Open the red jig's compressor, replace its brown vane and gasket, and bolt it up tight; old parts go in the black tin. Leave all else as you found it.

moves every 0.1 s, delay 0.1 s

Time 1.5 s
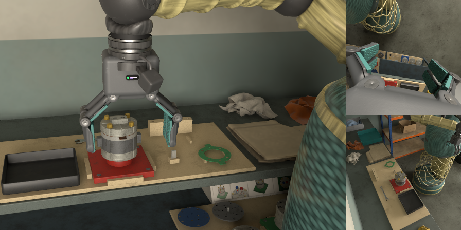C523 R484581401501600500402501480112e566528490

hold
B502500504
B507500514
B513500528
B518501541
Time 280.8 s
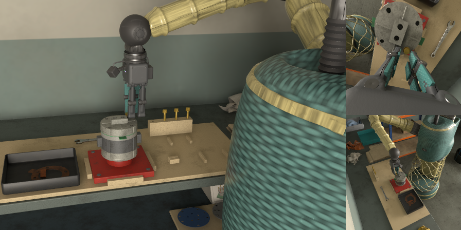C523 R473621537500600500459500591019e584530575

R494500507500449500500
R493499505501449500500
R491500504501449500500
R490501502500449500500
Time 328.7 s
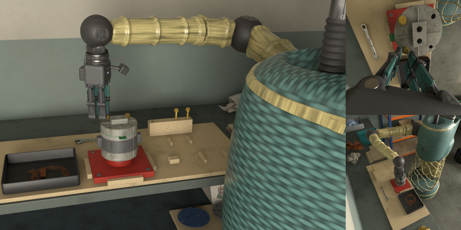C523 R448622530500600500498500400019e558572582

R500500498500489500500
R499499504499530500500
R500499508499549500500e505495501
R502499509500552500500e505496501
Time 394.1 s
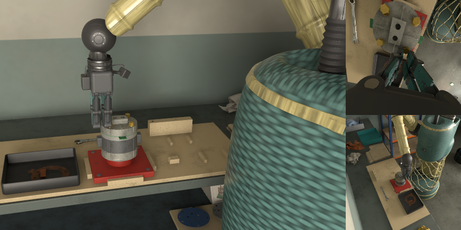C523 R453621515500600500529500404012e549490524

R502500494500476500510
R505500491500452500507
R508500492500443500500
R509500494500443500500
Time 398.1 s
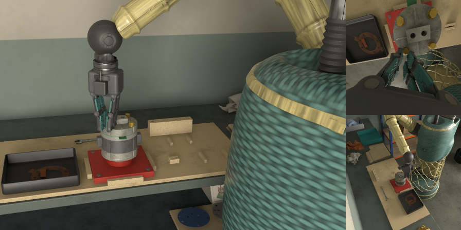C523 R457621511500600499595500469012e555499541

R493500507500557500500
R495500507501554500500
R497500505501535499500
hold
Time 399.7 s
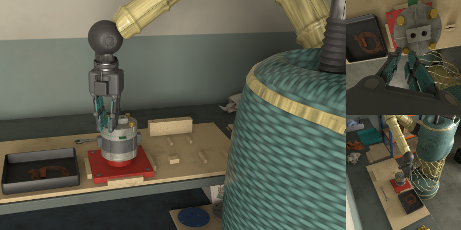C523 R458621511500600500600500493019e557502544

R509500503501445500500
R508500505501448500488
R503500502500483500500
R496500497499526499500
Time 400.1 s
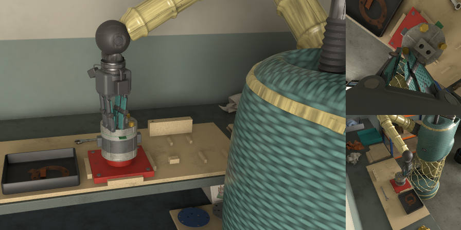C523 R462621512500600500572500569015e563513558

R492501495500550499500
R490501496500557499500
R490501498500558500500
R490501501500559500500
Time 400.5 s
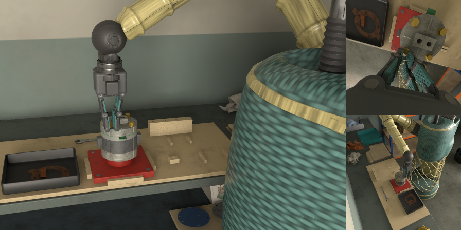C523 R459621511500600500598500518012e559506549

R490501503500559500500
R491501505500559500500
R492501507500560500500
R494501509500560500500
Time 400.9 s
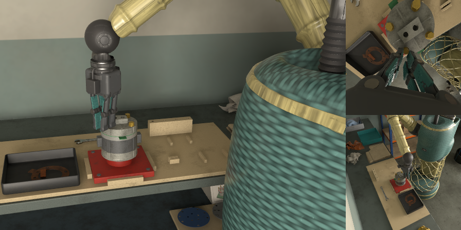C523 R455621512500600499576499435012e553495534

R497501505501532500510e489485468
R501501497502484500507e500500499
R505501492501452500500
R507500494500443501500
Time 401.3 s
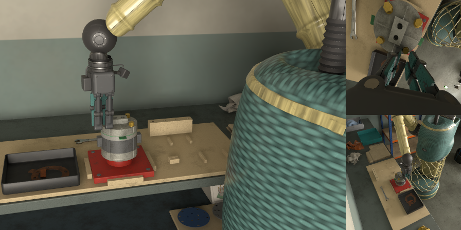C523 R453621513500600500547500412022e550490525

R509500495501442501500
R510499495501441500500
R510499497500442500500
R510501501500444500500
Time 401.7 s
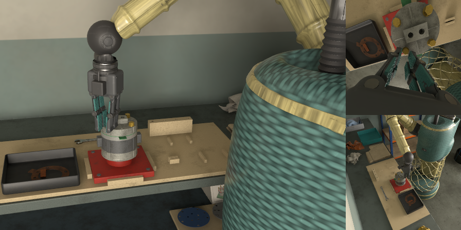C523 R457621511500600500598500480019e556500542

R510501503500445500500
R509500504500446500500
R506500504500460500488
R500500500500501500500
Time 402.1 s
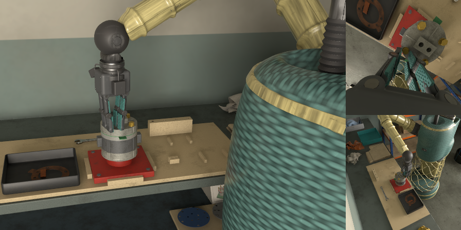C523 R462621512500600500579500561019e562512557

R493500495500538500500
R492500495500554499500
R490500497500558499500
R490500499500558499500
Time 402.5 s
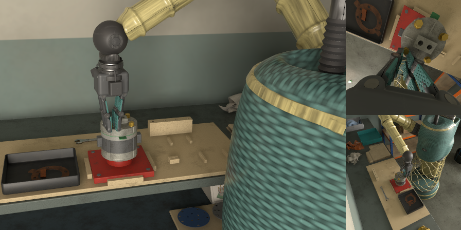C523 R460622511500600500595500530012e560508551

R490500501500558500500e484471461
R491500503500557500500
R492500505501558500500
R493500507501558500500
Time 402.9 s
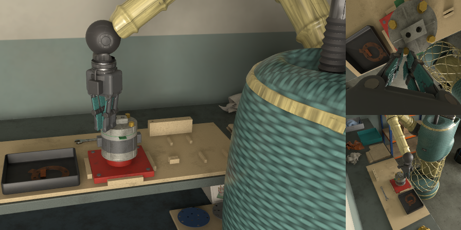C523 R455622512500600499584499446012e553496536

R495500508501552500500
R497500505501530500500
R499500501501509500500
hold
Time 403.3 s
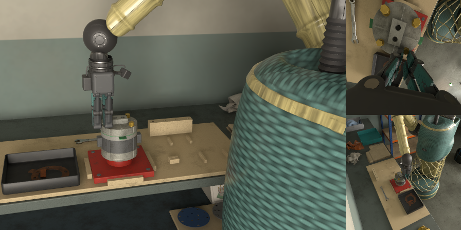C523 R453622515500600499529500404012e549489522

R499500500500500500500
R499500499500495500510
R501500495500473500507
R504500492500452500500
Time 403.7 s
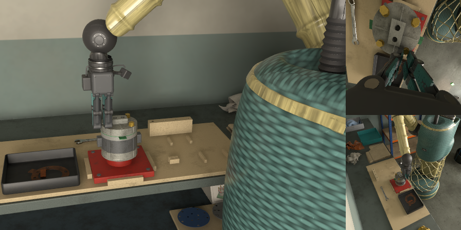C523 R453622514500600500531500405014e549489522

R507500493500444501500
R509500494500444501500
R510500495501444500500
R510500497501444500500
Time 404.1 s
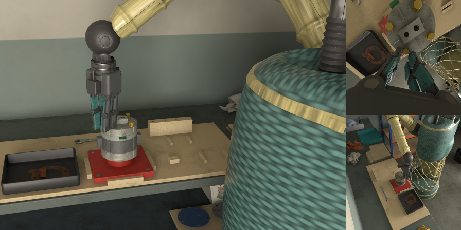C523 R456622511500600499589500455019e554497538

R510500500500443500500
R510500503500444500500
R509501504500445500500
R507501504500453500488
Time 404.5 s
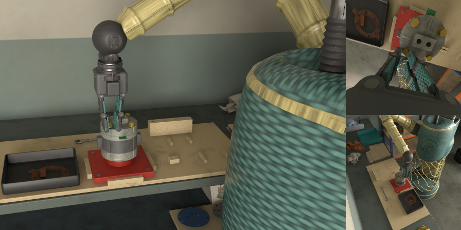C523 R461621512500600500592500539019e560509553

R501500500500492500500
R495500496500533500500
R492500495500552499500
R490500497499557499500
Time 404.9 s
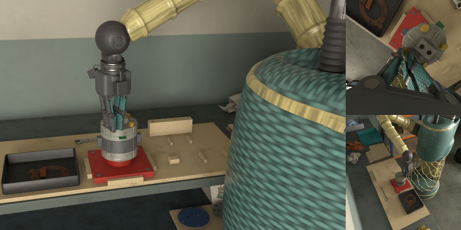C523 R461622512500600500585500553012e561511556

R490500499499558500500
R490500501500559500500
R490500503501560499500
R491500505501560499500e483473456
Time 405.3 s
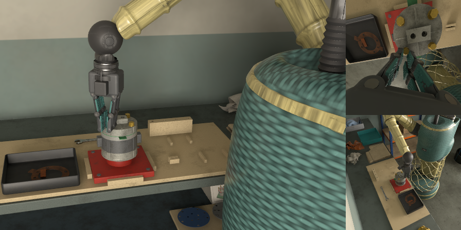C523 R457622511500600499595500470012e556500542

R493500507500559500500e484475455
R494500508501557500510e484477455
R498500504501526500507e490487473
R501500497502479500500
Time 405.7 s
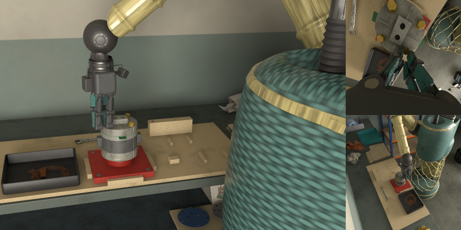C523 R453622514500600499537499407017e549490524

R506500493501450501500
R508500494500442501500
R509499494500441500500
R509500495501441500500
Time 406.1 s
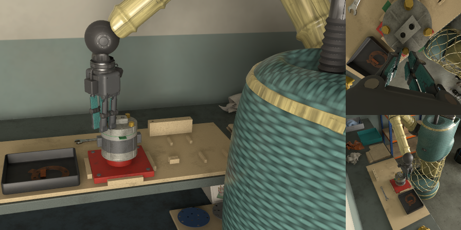C523 R455622512500600499581500441019e553495534

R510500498501442500500
R511500501500444500500
R510500503500445500500
R509501505500446500500
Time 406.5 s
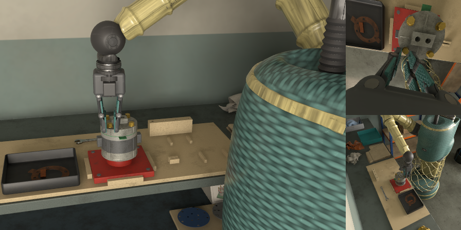C523 R460622511500600500597500525019e559506550

R505501503500464500488
R499500499500506500500
R493499495500540500500
R491499495500555499500
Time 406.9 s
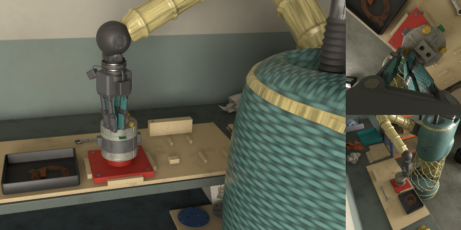C523 R462622512500600500578500563013e562512557

R490499497499558500500
R490499499500558500500
R490499501500558500500
R491500503500557500500
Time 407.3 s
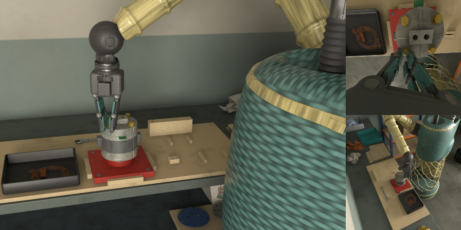C523 R457622511500600499599500484012e556501544

R492500505500557500500e484475457
R493500507501557499500e483476455
R495500507501550499500e485482462
R497500504501528500500
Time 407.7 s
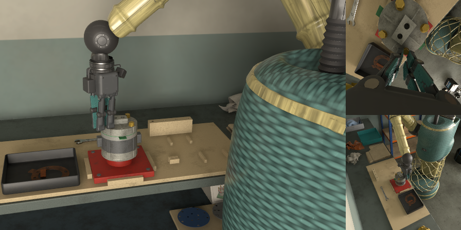C523 R454622514500600499551499414012e550492527

hold
R499500500501501500500
hold
hold
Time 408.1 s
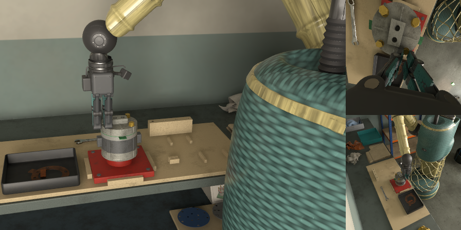C523 R453622515500600500528500404012e548489521

R501499495500475501510
R504499492500451501507
R507500492500443500500
R508500494500443500500
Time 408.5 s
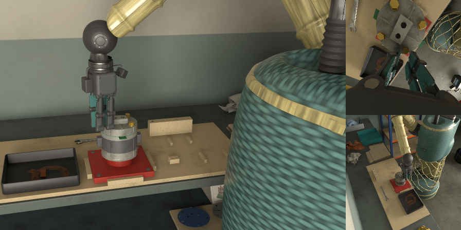C523 R454622513500600500560500420022e551492528

R509500495500443500500
R510500497500444501500
R511500500500444501500
R510500502500444500500
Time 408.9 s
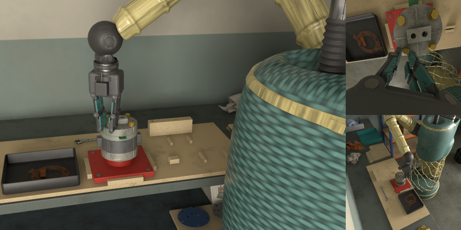C523 R458622511500600500600500495019e557503545

R509500504500445500500
R507501505501451500488
R502500501500487500500
R495500496500529500500
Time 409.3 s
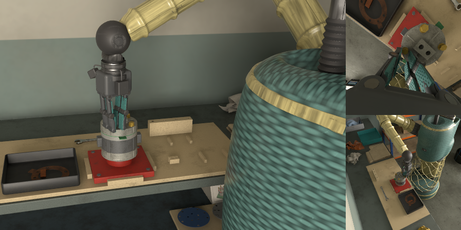C523 R462622513500600500572500569019e563514558

R493500495500551499500
R491500496500556499500
R490500498499558499500
R490500501500559500500
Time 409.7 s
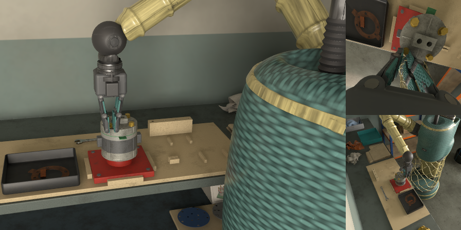C523 R459622511500600500599500516012e558506549

R490500503500560500500e484472459
R491500505500559500500
R493501507501559499500
R494501509501559499510
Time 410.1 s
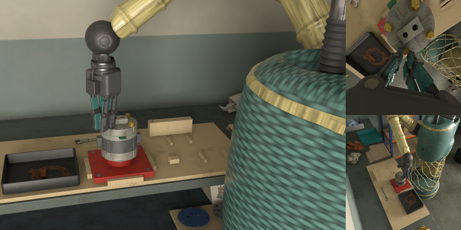C523 R455622512500600499574499433012e553495534

R497500504501528500507e490486472
R502500497501479501500e503501505
R506500493501450501500
R508500494501442500500
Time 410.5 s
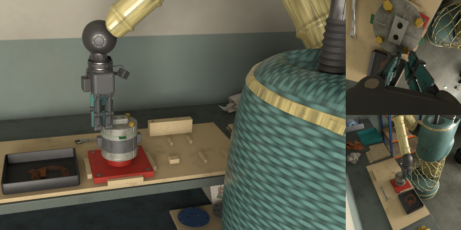C523 R454622513500600499548499412019e550491525

R508500494501441500500
R509499495500441500500
R511500498500442500500
R511500501500444501500
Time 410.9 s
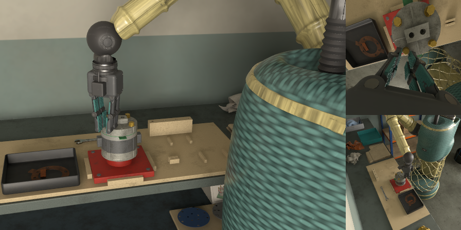C523 R457622511500600500598500483019e556500542

R509500503500445500500
R508500504500446500500
R505501503500464500488
R499501499500506500500
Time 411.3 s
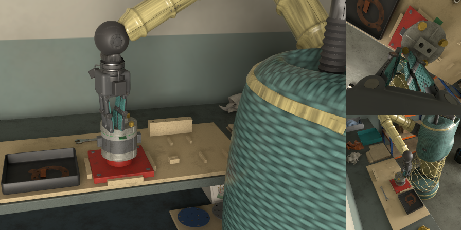C523 R462622512500600500578500562019e562512557

R493500495500541500500
R492499495500555499500
R491499497500557499500
R490499499500558500500
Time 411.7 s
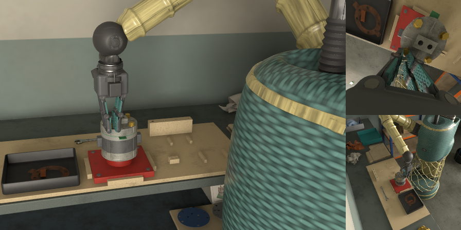C523 R460622511500600500596500527012e559507551

R490500501500558500500
R491500504500558500500
R492500506500558500500
R493500508501558499500
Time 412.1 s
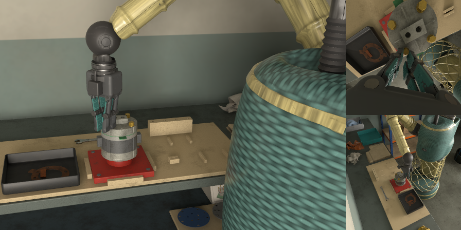C523 R455622512500600499583499444012e553496536

R495500508501550499500
R498500504501527500500
R499500501501508500500
R499500500501501500500
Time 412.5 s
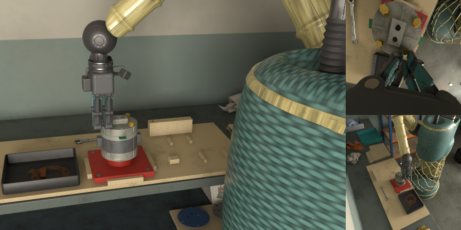C523 R453622515500600499529499404012e549490523

hold
R500500499500493500510
R502499495500471501507
R505499492500451501500
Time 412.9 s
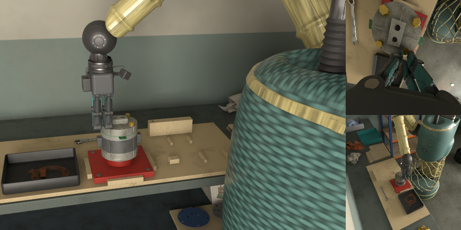C523 R453622514500600500532500405017e548490523

R507500493501444500500
R508501494501444500500e513521534
R509500495500444500500e515522535
R510499497500443500500e516525536
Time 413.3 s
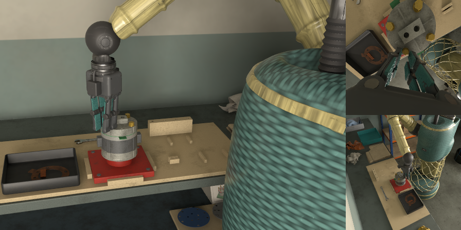C523 R456622511500600500590500457019e554498538

R511500500500443500500e516527535
R510501503500444500500e515527532
R509500505500445500500
R507500504500457500488
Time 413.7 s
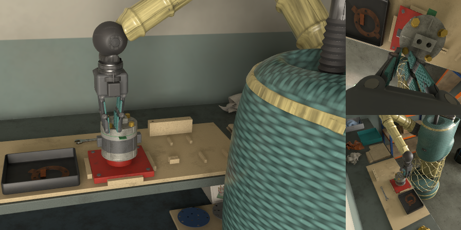C523 R461622512500600500591500541019e560509553

R500501500500497500500
R494500495500535499500
R492500496500552499500
R491500497500557500500
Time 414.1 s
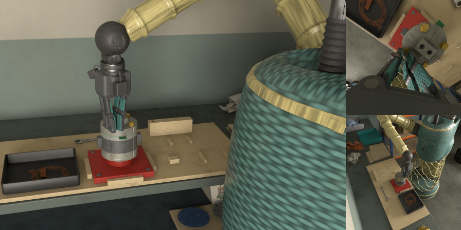C523 R461622512500600500586500552012e561511555

R490500499500558500500
R490501502500560499500
R490501504500560500500
R492501506500559500500
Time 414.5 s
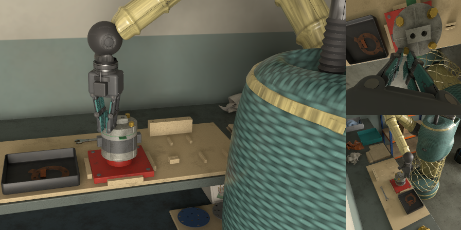C523 R457622511500600499595499468012e555500541

R493501508500558500500
R495501509501556499510e483478455
R498501503501522500507e490487474
R501500496502475501500
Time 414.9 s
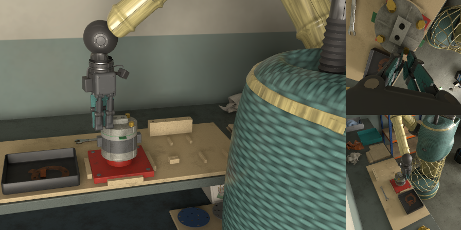C523 R454622514500600498536498407017e549490524

R506500494501448501500
R509500494501442500500
R509500494501441500500
R509499495500441500500
